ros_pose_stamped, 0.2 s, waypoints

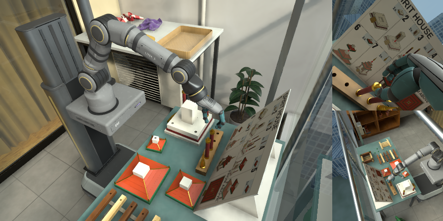R 602 33 162, 0 -1 -100, 100 0 0, 28, tips 12 19 104, 18 60 105, 4 60 106. Camera 784 -498 708, -44 62 -66, 85 52 -8
pose: {position: {x: 0.6020, y: 0.0331, z: 0.1622}, orientation: {x: 0.706, y: 0.709, z: -0.004, w: 0.001}}
gripper: {position: 0.0281}
thumb: {thumb_x: 0.0124, thumb_y: 0.0190, thumb_z: 0.1045}
index: {index_x: 0.0180, index_y: 0.0597, index_z: 0.1053}
middle: {middle_x: 0.0038, middle_y: 0.0598, middle_z: 0.1057}

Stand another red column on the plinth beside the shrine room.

pose: {position: {x: 0.6088, y: 0.0281, z: 0.1579}, orientation: {x: 0.706, y: 0.708, z: -0.003, w: 0.001}}
gripper: {position: 0.0279}
thumb: {thumb_x: 0.0125, thumb_y: 0.0188, thumb_z: 0.1045}
index: {index_x: 0.0180, index_y: 0.0590, index_z: 0.1053}
middle: {middle_x: 0.0038, middle_y: 0.0598, middle_z: 0.1056}
